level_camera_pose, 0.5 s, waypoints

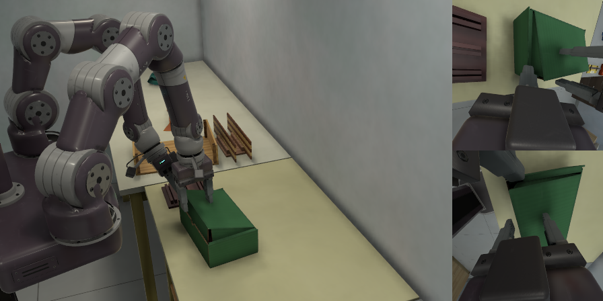R -109 710 1051, 3 100 1, 89 -3 45, 61. L -154 733 1127, 52 79 -32, 21 -48 -85, 0. Base. Camera 821, -2 47 88, 100 4 0
R473678513503600501589497545061 L462683532552579468521452415000 B500500500

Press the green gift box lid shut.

R471683511500600499591500542061 L462685532552580469522453414000
